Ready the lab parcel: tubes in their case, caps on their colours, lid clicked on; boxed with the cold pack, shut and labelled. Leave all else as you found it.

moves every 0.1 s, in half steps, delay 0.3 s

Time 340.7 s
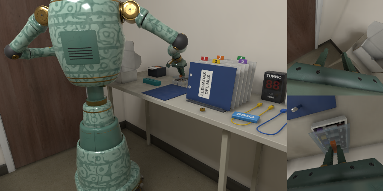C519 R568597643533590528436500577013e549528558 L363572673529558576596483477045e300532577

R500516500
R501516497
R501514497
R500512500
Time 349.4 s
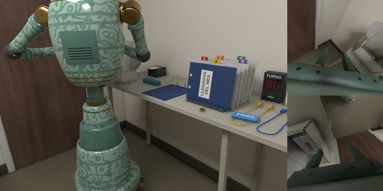C519 R424581653478594528420499440080e497551606 L363572673529558576596483477045e300532577

R488508486
hold
R500500500500500500500
hold
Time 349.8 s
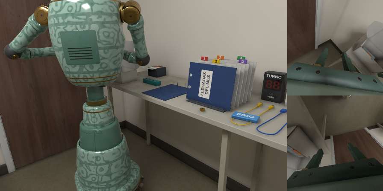C519 R416585644473590534422500437080e496555598 L363572673529558576596483477045e300532577

hold
B498497496
B495492489
B490486482
B486480475
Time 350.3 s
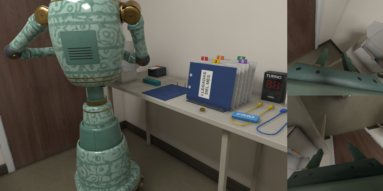C519 R416586644472590534422500437080e496556597 L363572673529558576596483477045e300532577

B483475467
B480471461
B476467455
R501498497 B473463451
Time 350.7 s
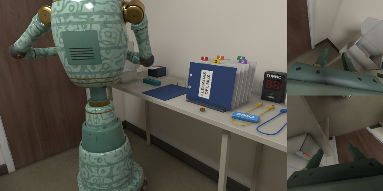C519 R428586639475590536418500442080e503556589 L377572671533558575594483471045e306532579

B472461448
B470459444
B469458442
B469458443
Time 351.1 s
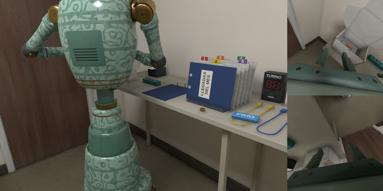C519 R449586628479590538412500452080e519556568 L402572666542558570590483460045e323532583

B469458443
B470459444
B472460447
B474463451
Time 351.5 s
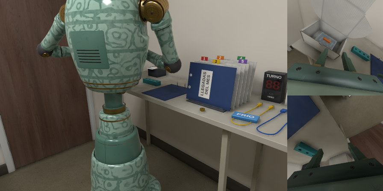C519 R481585605486590542405500470080e536556537 L442572651554558561581483444045e345532584

B476466455
B479470460
B482475466
B486480474
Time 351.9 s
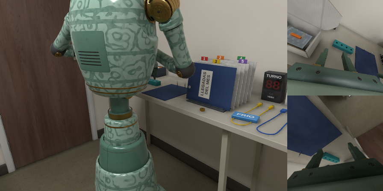C519 R503585582493590543401500485080e547556505 L472572633563558552572483432045e366532582

B490486481
B494492489
hold
hold
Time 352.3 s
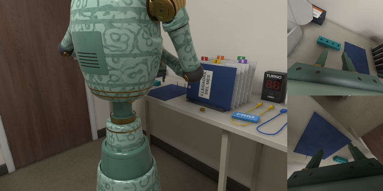C519 R514585566497590544400500494080e552556484 L488572620568558546565483426045e380532579

hold
hold
hold
R507500487501496502500
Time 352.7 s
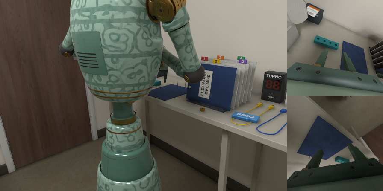C519 R515585564498590544400500496080e552556480 L490572619568558545564483425045e382532579

R516500474499490503500
R528500449498482505500
R542502429497476508500
R551504412496470509500
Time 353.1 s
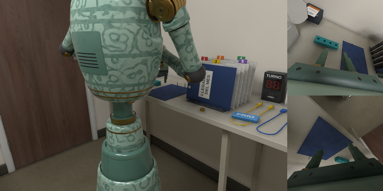C519 R516586563497590544400499494080e553555479 L490572619568558545564483425045e382532579

R557502402496468509500
R560502399495468507500
R561502396495468507500
R561502396497470506500
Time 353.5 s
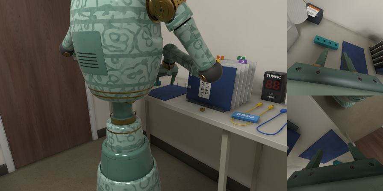C519 R526586547484590540403494475080e566551464 L490572619568558545564483425045e382532579

R561500396497472506500
R562500398498474505500
R563500400500474504500
R565500400501476502500
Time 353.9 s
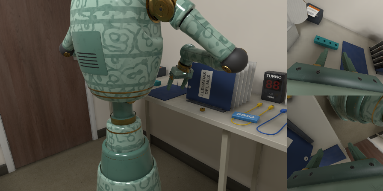C519 R539587525472590532412489454080e579536442 L490572619568558545564483425045e382532579

R568500401503478501500
R569500403505480502500
R572500408508482503500
R577500415508482503500
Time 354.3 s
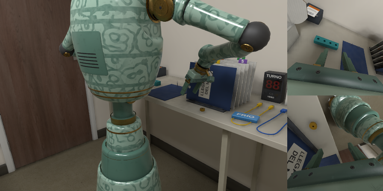C519 R552587503464589527422487439080e585515424 L490572619568558545564483425045e382532579

R585502420510484502500
R591506432512486501500
R597510447513488502500
R603514464513490502500
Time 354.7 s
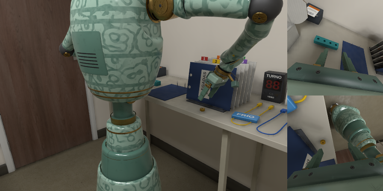C519 R568587484459587526431490428080e586493415 L490572619568558545564483425045e382532579

R605516481513492502500
R599518496513494502500
R587518507513496502500
R562514511
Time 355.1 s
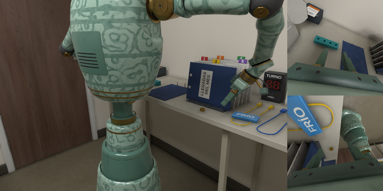C519 R590590474456584531437495423080e586490415 L490572619568558545564483425045e382532579

R539510509504498500500
R517504507
R504502503
hold
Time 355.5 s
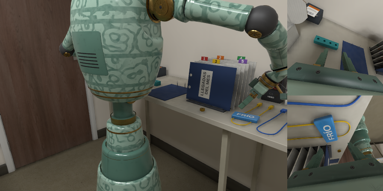C519 R606593474453581535439499421080e587504419 L490572619568558545564483425045e382532579

hold
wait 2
R498506501 L504500495
R499514503 L511500490
R500528504 L520498483
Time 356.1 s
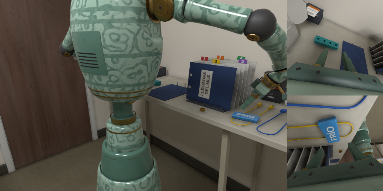C519 R608594475453581536439500421080e587506420 L490572619568558545564483425045e382532579

R501538506 L528498476
R499544507 L533500472
R499546507 L532498474
R497540504 L524498481
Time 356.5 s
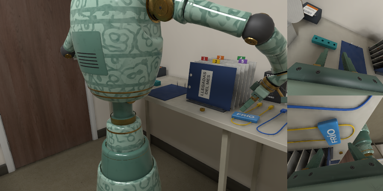C519 R608599476453581536439500421080e586509422 L493572616568558545564483425045e384535578

R498530501 L513500486
R500518500 L505500493
R500508500500500500460
R500502500500500500460
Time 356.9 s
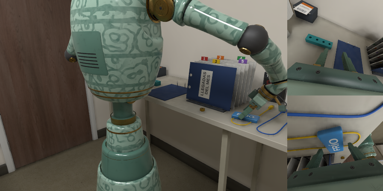C519 R608607477453581536439500421080e585517426 L499572611568558545564483425045e390541576

R500500500500500500460 L500500500
R500500500500500500490
R500500500499500498490
R500500500499500498490
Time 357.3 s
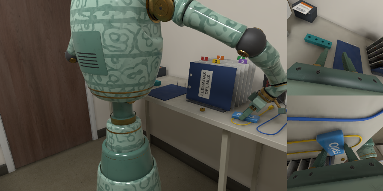C519 R608609477453581536439500421054e585520428 L499572611568558545564483425045e390542576

hold
hold
hold
hold
R500494500
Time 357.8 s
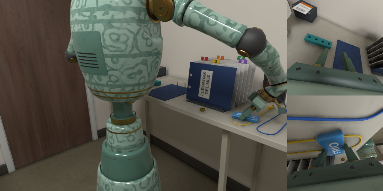C519 R608609477453581536439500421054e585520427 L499572611568558545564483425045e390542576

R499486498
R492474493
R484464486
R467454476
R452454469
R435464466
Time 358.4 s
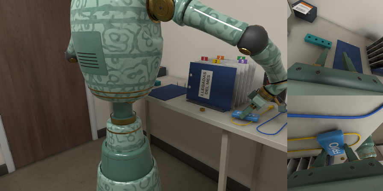C519 R607607477454581536439500421054e585517425 L499572611568558545564483425045e390542576

R425478469
R426488475
R436498481
R452502486
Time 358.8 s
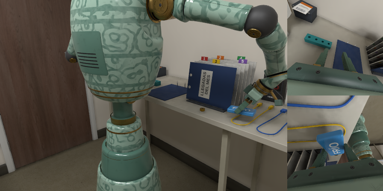C519 R598598470454581536439500421054e585502416 L499572611568558545564483425045e390542576

R470502491
R487500496
hold
hold
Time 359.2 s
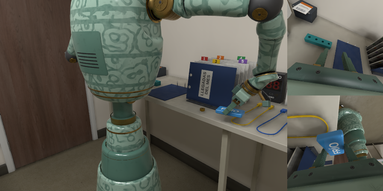C519 R584597466454581536439500421054e585492414 L499572611568558545564483425045e390542576

R500500500
hold
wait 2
B500503500
B501507500
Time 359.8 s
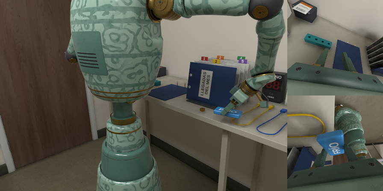C519 R582597466454581536439500421054e585491414 L499572611568558545564483425045e390542576

B501512500
B501518500
B502524500
B502528501
B502532501
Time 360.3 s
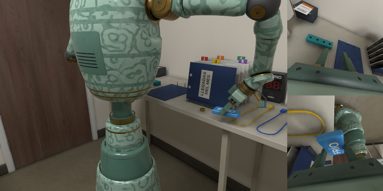C519 R581597468453581536439500421054e583491416 L498572613568558545564483425045e388542577

B503537500
B504541500
B504545501
B504549501
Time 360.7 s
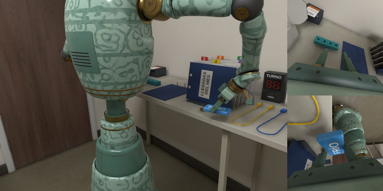C519 R572598476453581536439500421054e575491424 L489572621568558545564483425045e380542585

B504552500
B504555500
B504557501
B504561501
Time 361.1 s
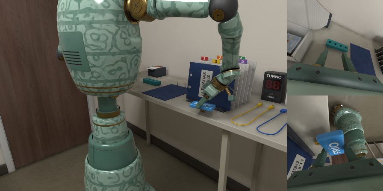C519 R560597488453581536439500421054e561491438 L477572632568558545564483425045e366542599

B505562501
B505563501
B505564501
B505565501
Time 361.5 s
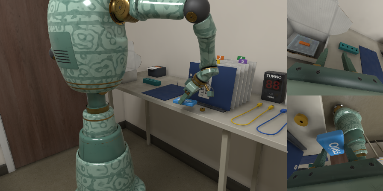C519 R541598507453581536439500420054e544491455 L457572651568558545564483425045e348542616

B505565501
B505565500
B505564500
B505563501
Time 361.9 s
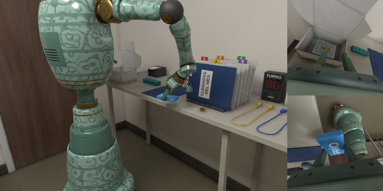C519 R521597526453581536440500420054e524491474 L437572670568558545565483426045e328542634

B505560501
B505558501
B504556501
B504554501
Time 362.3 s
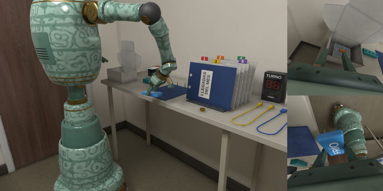C519 R501597545453581535440500420054e504491494 L416572690568558546565483426045e308542653

B504550500
B504547500
B503543500
B503539501
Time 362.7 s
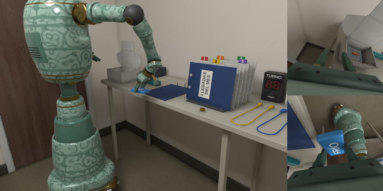C519 R483597562453581535440500420054e487491511 L398572706568558546565483426045e290542670

B503534501
B502529500
B502524500
B501519500
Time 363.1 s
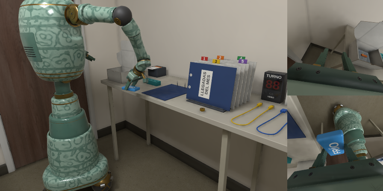C519 R469597576453581535440500420054e473491524 L384572720568558546565483426045e276542683

B501515500
B501509500
hold
hold
